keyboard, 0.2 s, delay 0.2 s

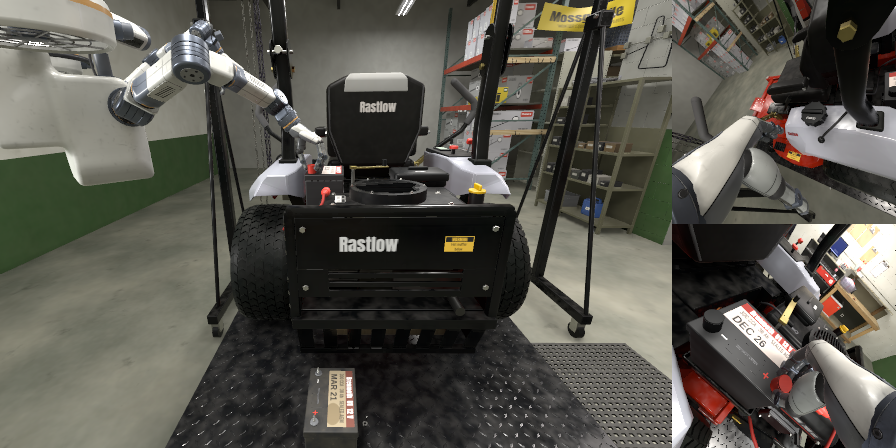R -84 153 1014, -1 100 0, 99 1 16, 20, tips 15 31 124, 21 64 126, 4 66 125, -12 59 122, -28 61 109. L -392 -96 1309, 0 100 0, -72 0 -70, 96, tips 15 12 123, 21 -106 124, 4 -106 125, -13 -107 122, -28 -104 102. Camera 1476, 0 33 94, 100 1 0

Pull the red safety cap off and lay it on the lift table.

R> r4 s1 x17 thumb 0 -1 2
